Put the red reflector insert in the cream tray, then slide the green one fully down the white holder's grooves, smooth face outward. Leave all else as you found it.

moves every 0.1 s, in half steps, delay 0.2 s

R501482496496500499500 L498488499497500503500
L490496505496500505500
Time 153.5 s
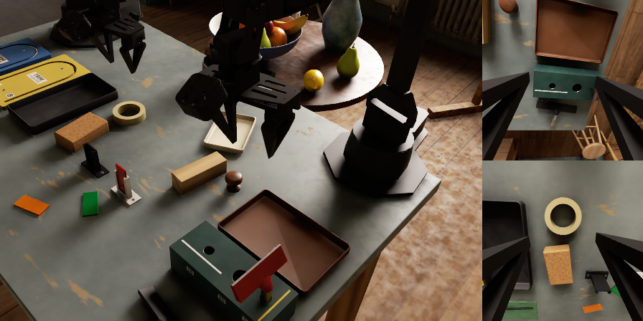C541 R442628468499600501581501441066 L510608383501600501581499441066

L475506513492502506500
L448520529488504511500
L418532545482508515500
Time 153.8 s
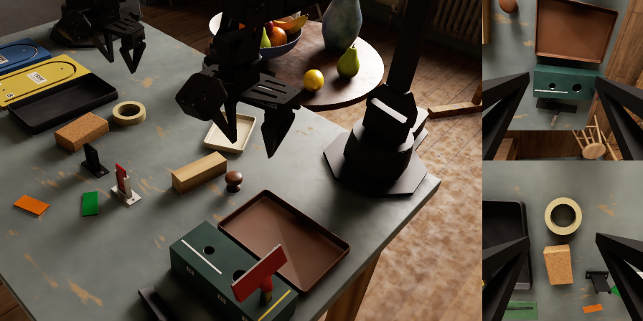C541 R442628468499600502581502441066 L509609383501600500581500441066

L396538554477510518500
L385542557477510520500
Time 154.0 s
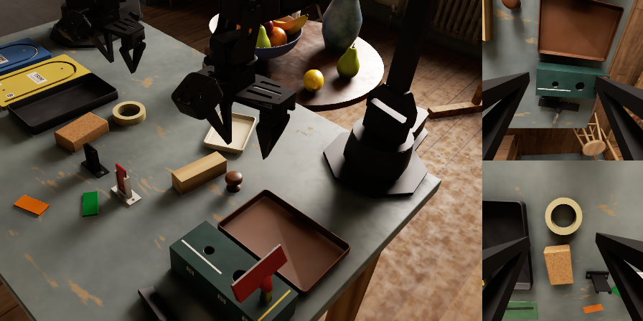C541 R442628468499600502581502441066 L505611385498600497581500441066

L383542554474510521500
L384540553474510521500
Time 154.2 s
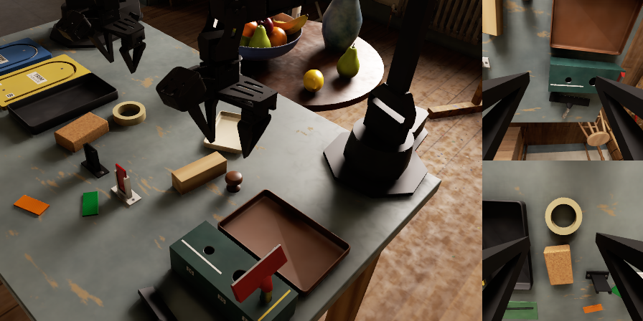C541 R442628468499600502581502441066 L497614389493599491579500439066

L383534550474510523500
L380528551475510524500
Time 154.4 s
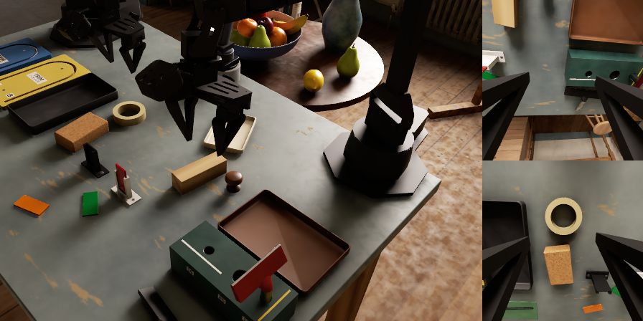C541 R442628468499600502581502441066 L487618394487598485578500437066

L381524549475510525500
L385520544477510524500
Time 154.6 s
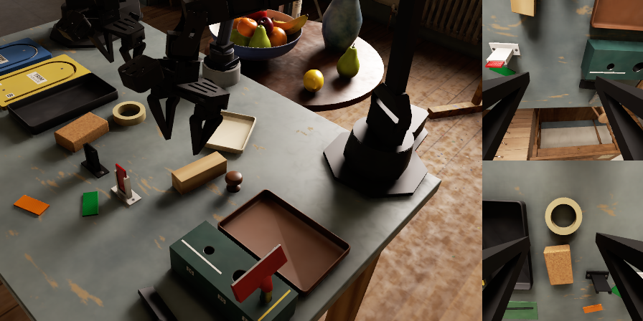C541 R442628468499600502581502441066 L479622398482596479576500436066

L398524534481510521500
L417532521484508518500
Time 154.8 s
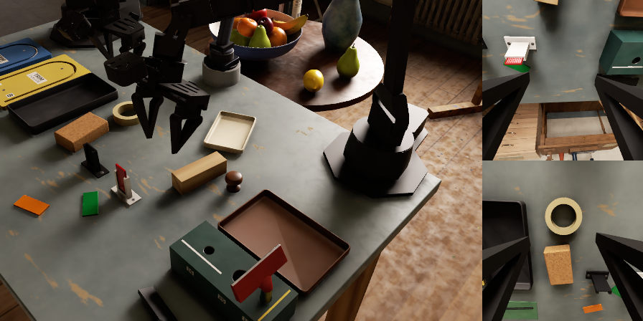C541 R442628468499600502581502441066 L470625403476593473575500434066

L441534506
L464532495493502508500
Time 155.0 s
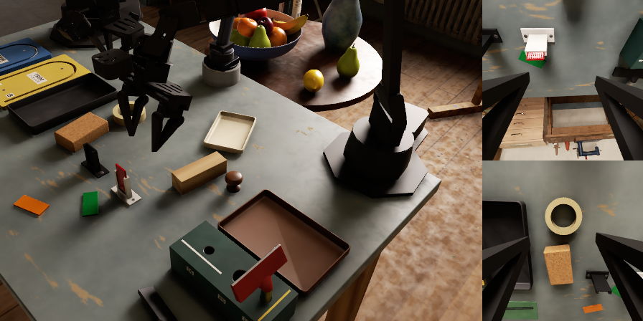C541 R442628468499600502581502441066 L462629406472591470573500432066

L480520491
hold
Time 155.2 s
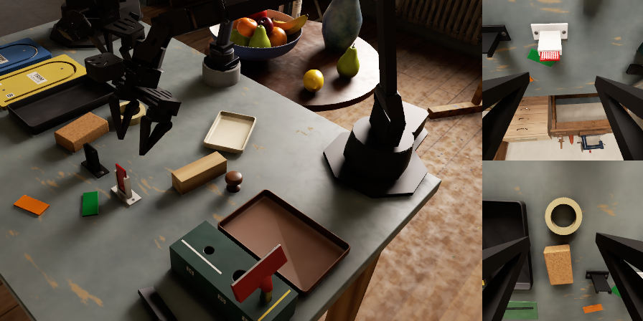C541 R442628468499600502581502441066 L459633407469589468573500431066

L494498494
hold
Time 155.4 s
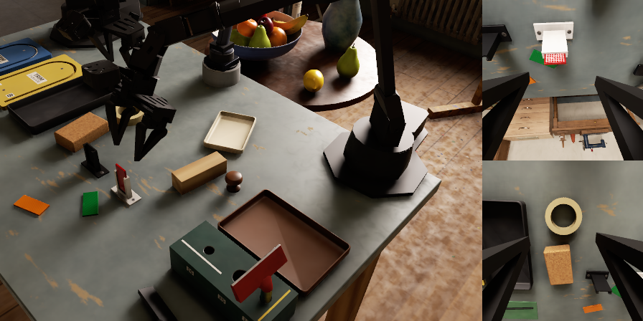C541 R442628468499600502581502441066 L457635406468589467572500431066

L498494493499498502497
L497498495
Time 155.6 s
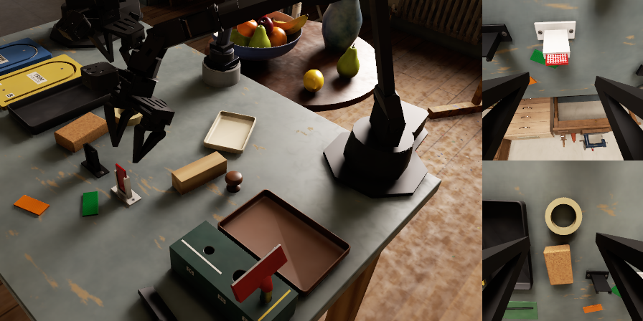C541 R442628468499600502581502441066 L457635406468589467572501431066

L497506497503494505497
L492516498506492508500
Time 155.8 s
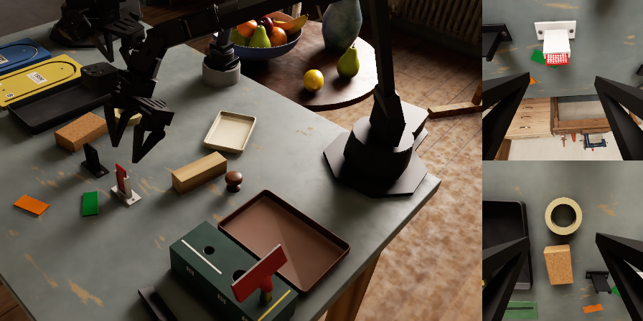C541 R442628468499600502581502441066 L457636406468589467572501431063

L489526494509490511497
L488530492507490511500
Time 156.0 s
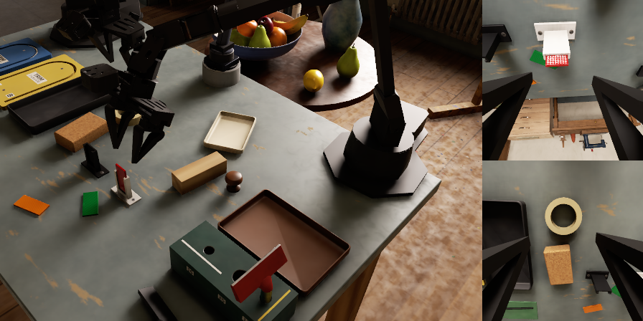C541 R442627468499600502581502441066 L457636406468589467573502432060

L487528487505490510497
L485520487
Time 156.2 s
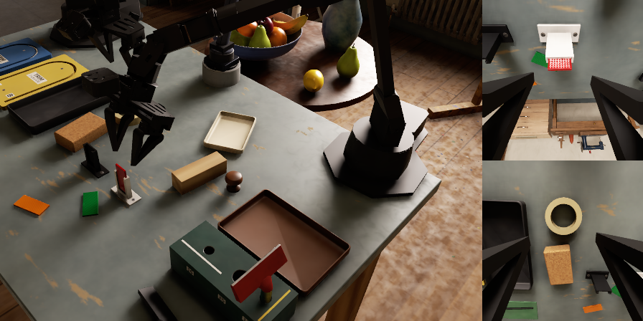C541 R442627468499600502581502441066 L456639406467589469575505434057

L483510486500498506497
L485498489
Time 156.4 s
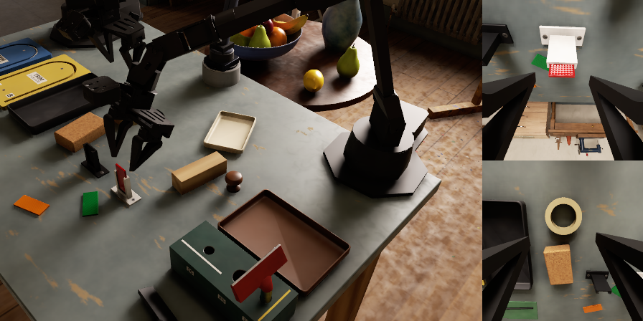C541 R442627468499600502581502441066 L455642405465589469577508436054

L487490489500498506497
hold
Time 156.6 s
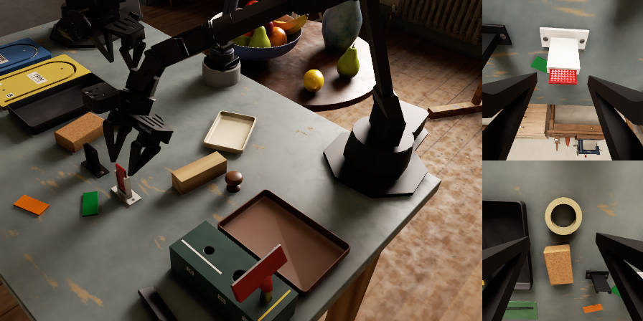C541 R442627468499600502581502441066 L454644405466589470577508437051

L487482494498500506497
hold
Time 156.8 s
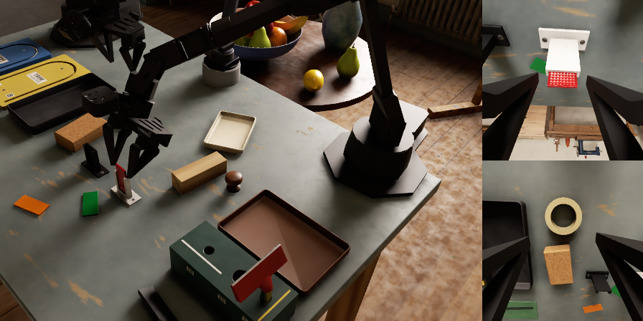C541 R442627468499600502581502441066 L454645405466589470577508437048

L487482496498500506497
hold
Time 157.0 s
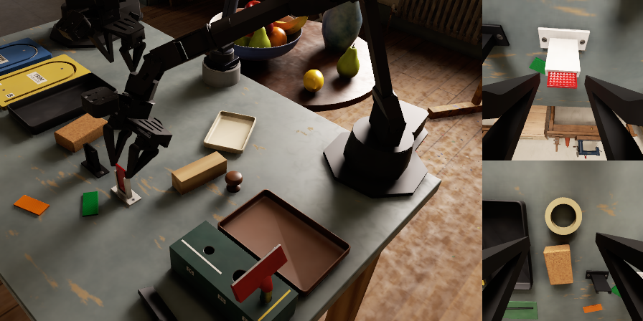C541 R442627468499600502581502441066 L454645404466589470577508437045

L489482496498500506497
hold
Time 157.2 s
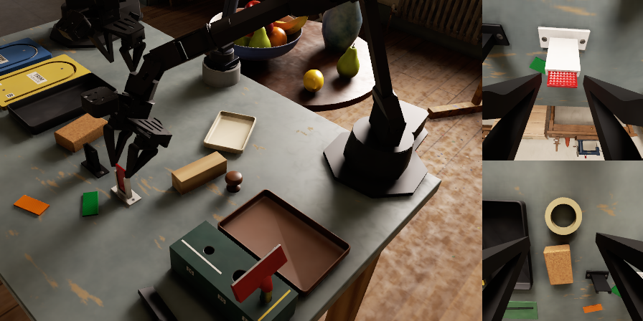C541 R442627468499600502581502441066 L454645404466589470577508437042

L489482496498500506497
hold
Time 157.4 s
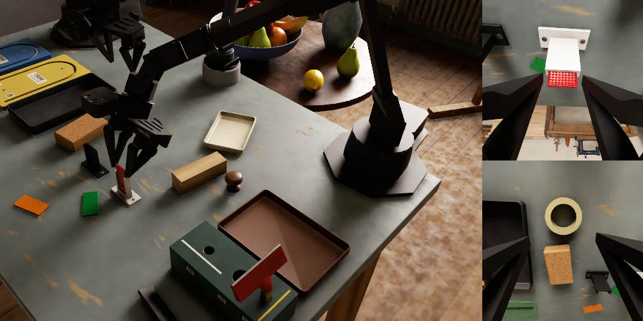C541 R442627468499600502581502441066 L454645404466589470577508437039

L489482496500500506497
hold
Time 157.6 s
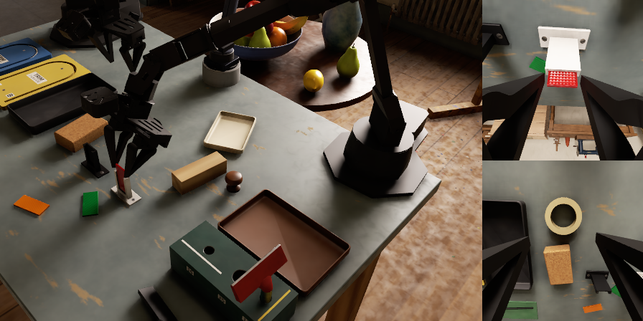C541 R442627468499600502581502441066 L454645404465589469577508437036

L489482496500500506497
hold
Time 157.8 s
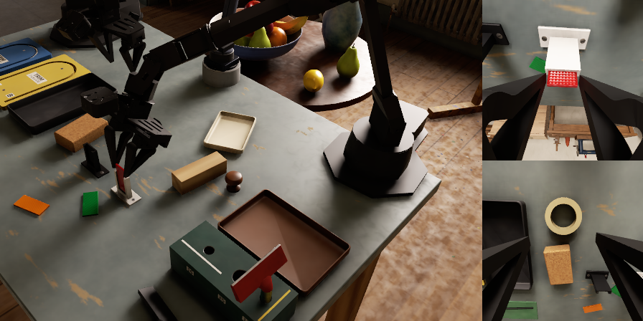C541 R442627468499600502581502441066 L454645404465589470577509437033

L491482495498500506497
hold
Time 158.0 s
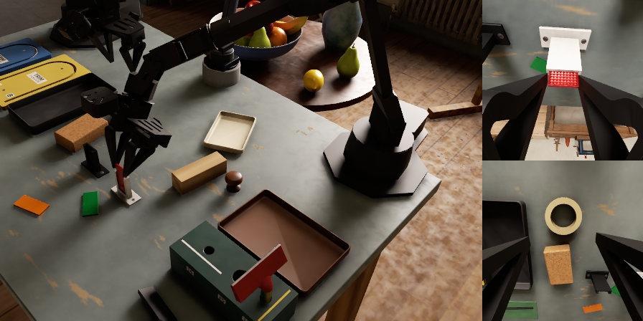C541 R442627468499600502581502441066 L454645404465589470577509437030

L490482497498500506497
hold
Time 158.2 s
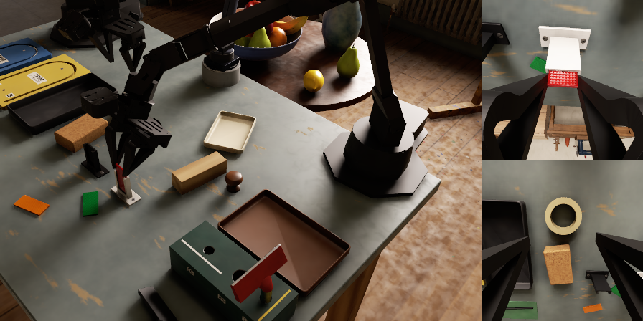C541 R442627468499600502581502441066 L454645404465589470577509437028

hold
hold
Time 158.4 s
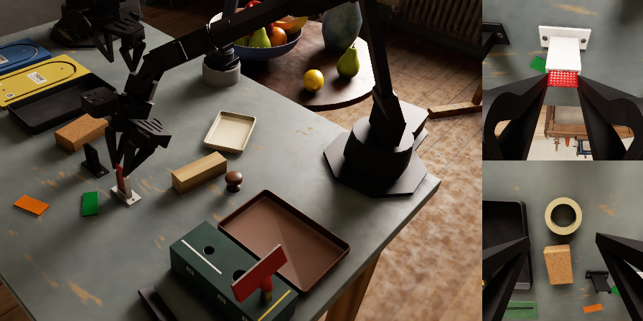C541 R442627468499600502581501441066 L454645404465589470577509437028

L489460496
L487436496497500510500
L486412498499502510500
L488392498
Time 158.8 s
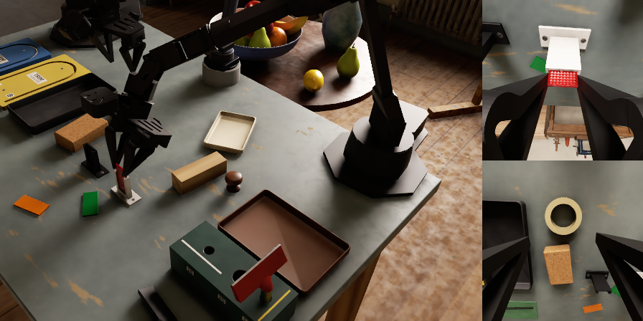C541 R442627468499600502581501441066 L454644404466589470577508437028

L489380501
L496384507501500511500
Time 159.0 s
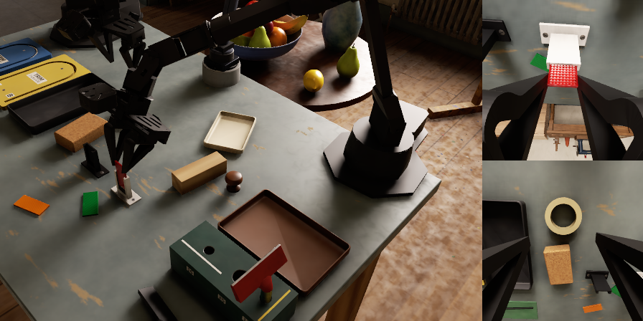C541 R442627468499600502581501441066 L454640404465589470577508436028

L508398521506500506500
L524414542513498500500
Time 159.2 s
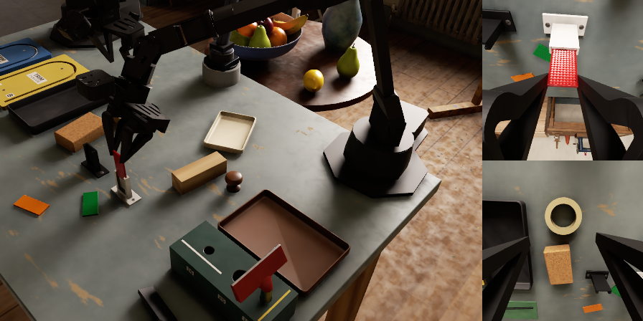C541 R442627468499600502581501441066 L454634405465589470577509436028

L546438565523496493500
L566460587530492487500
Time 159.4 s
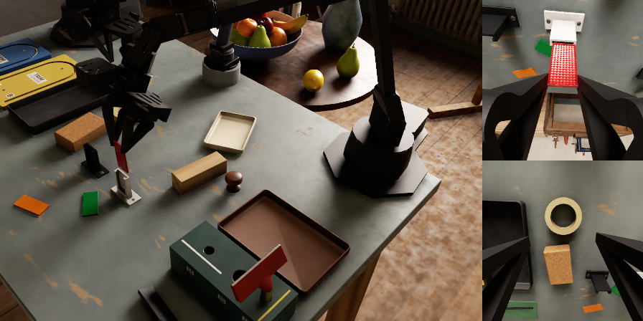C541 R442627468499600502581501441066 L456630407467590473577509437028

L579476599535492482500
L585486606538490479500
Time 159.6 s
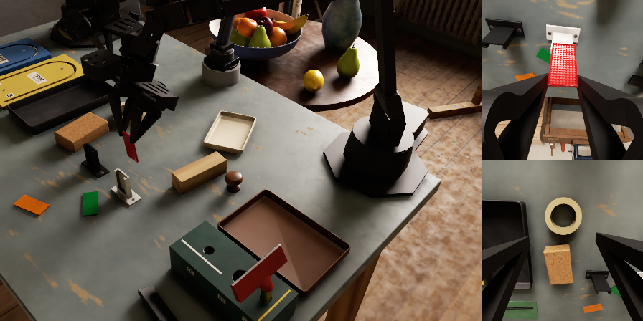C541 R442627468499600502581501441066 L460628413472594479579511440028

L587488608539488477500
L589488609539488477500
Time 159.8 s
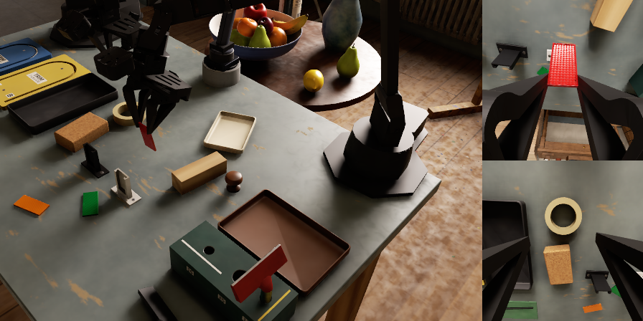C541 R442627468499600502581501441066 L467628421479597489581510443028

L589486609539488477500
L588486604538488479500
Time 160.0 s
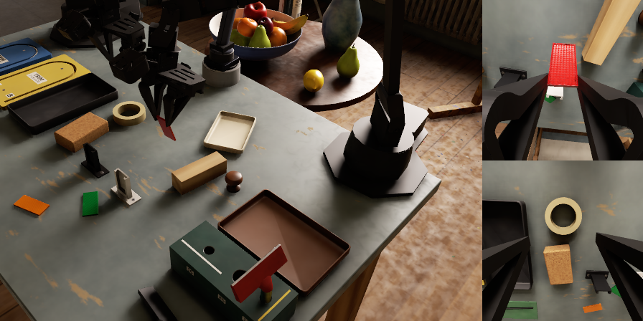C541 R442627468499600502581501441066 L474629429488599499584510447028

L587490600538488479500
L584498597535488482500
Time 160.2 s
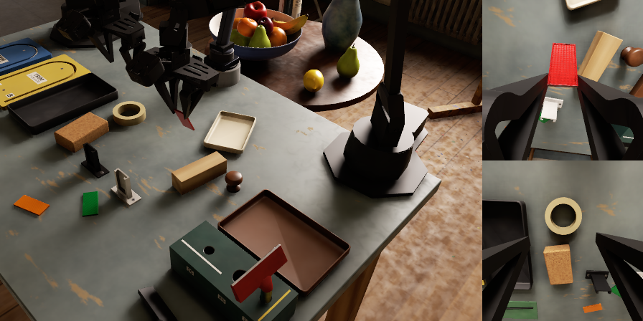C541 R442627468499600502581501441066 L481630437495599509587508451028

L579512593528490486500
L573524587520492490500
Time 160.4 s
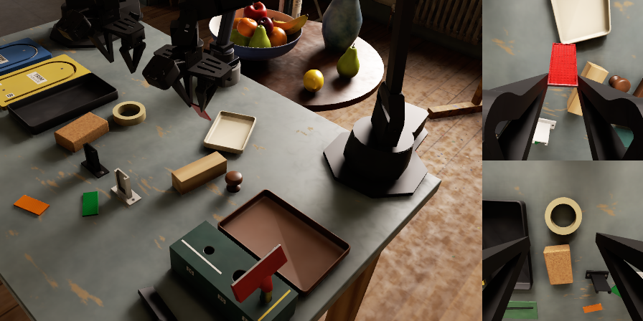C541 R442627468499600502581501441066 L488631445502598519589507455028

L558530574
L541530555
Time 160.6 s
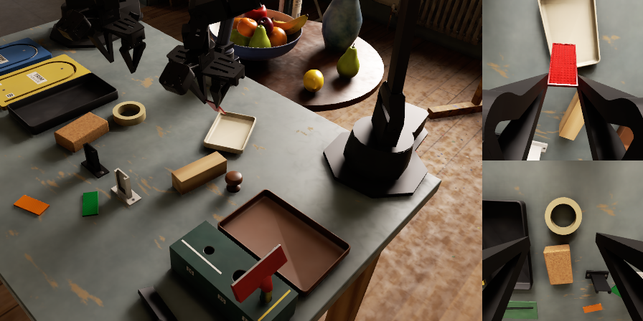C541 R442627468499600502581501441066 L495634452506597525591505458028

L525516533503498503500
L511502516503498505500
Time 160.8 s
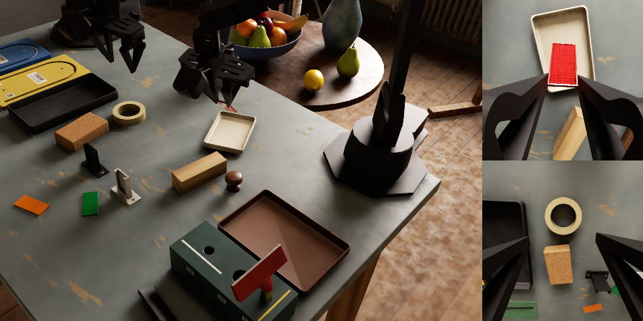C541 R442627468499600502581501441066 L499637457508596527591504459028

hold
hold
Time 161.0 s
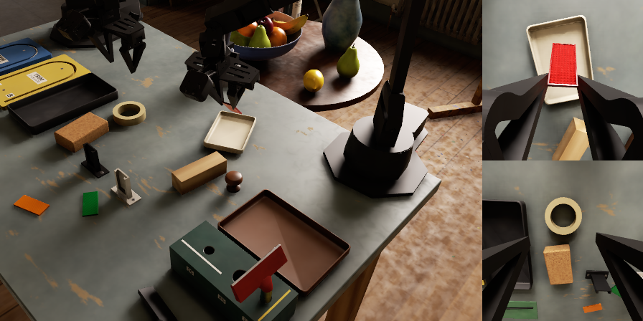C541 R442627468499600502581501441066 L500639459508596527591504459028

L499506504501498503496
L501528503500500500508
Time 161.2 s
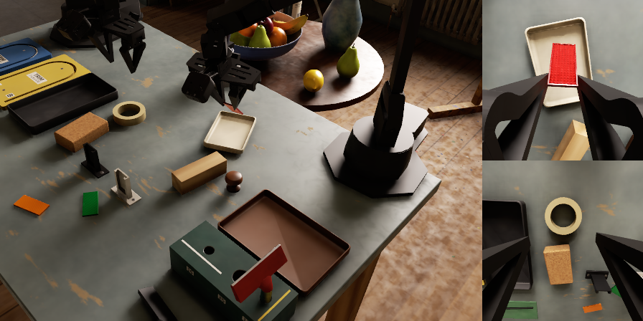C541 R442627468499600502581501441066 L501639459508596528591504459028

L503548497500498500500
L502560492
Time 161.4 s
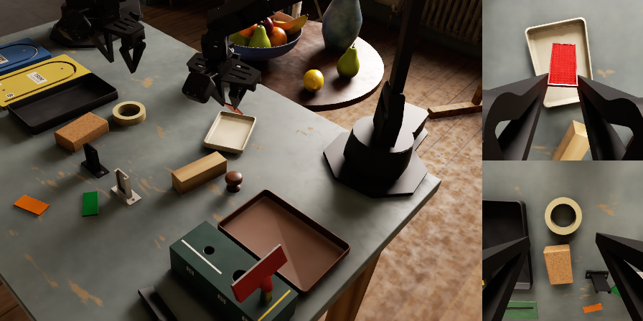C541 R442627468499600502581501441066 L500641459507596528591505460028

L498560487500496500500
L494554481
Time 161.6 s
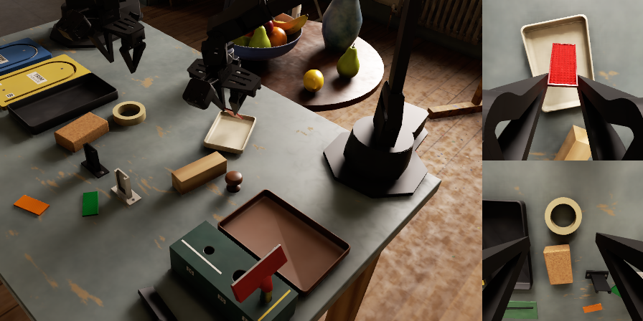C541 R442627468499600502581501441066 L501646458508596527591504460028

L490548478499496502500
L490542480499498502508
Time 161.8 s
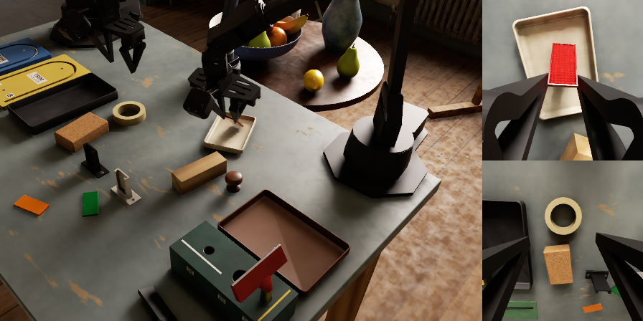C541 R442627468499600502581501441066 L501650457508596527592504460028

L494534485
L496524492500498500510
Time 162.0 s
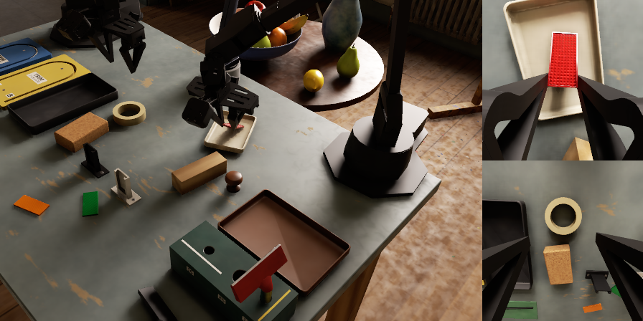C541 R442627468499600502581501441066 L500654455507596527592504461028

L497514495500498500509
hold
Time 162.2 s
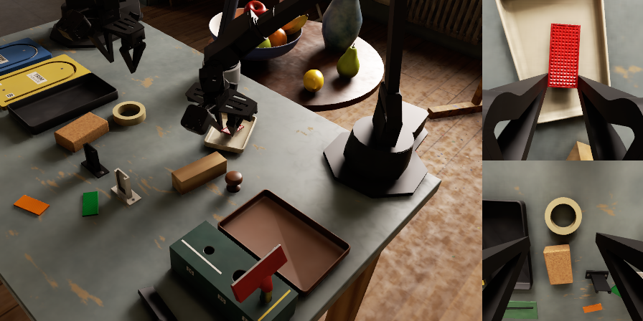C541 R442627468499600502581501441066 L500657454508596527592504461037

hold
hold
